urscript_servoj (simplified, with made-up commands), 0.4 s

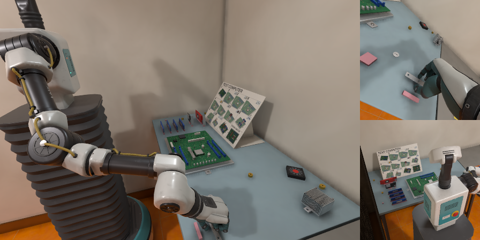R joints 14 43 61 59 -45 -26, 463 -572 17, 5 0 -100, 100 -2 5, 11, tips 15 29 124, 15 66 126, 6 44 74, -10 40 66, -22 40 60. Torso joints 424. Base. Camera 299 -863 510, 25 88 -41, 95 -30 -6
servoj([0.2382, 0.7564, 1.0705, 1.0276, -0.7793, -0.4519])
rq_move(226)
set_thumb([0.015, 0.029, 0.124])
set_index([0.015, 0.066, 0.126])
set_middle([0.006, 0.044, 0.074])
set_ring([-0.010, 0.040, 0.066])
set_little([-0.022, 0.040, 0.060])
set_torso([0.424])
set_base([0.000, 0.000, 0.0000])

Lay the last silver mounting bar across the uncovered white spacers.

servoj([0.2366, 0.7567, 1.0727, 1.0262, -0.7790, -0.4495])
rq_move(248)
set_thumb([0.015, 0.034, 0.125])
set_index([0.016, 0.060, 0.126])
set_middle([0.007, 0.043, 0.073])
set_little([-0.021, 0.040, 0.060])
set_base([0.000, 0.000, -0.0004])
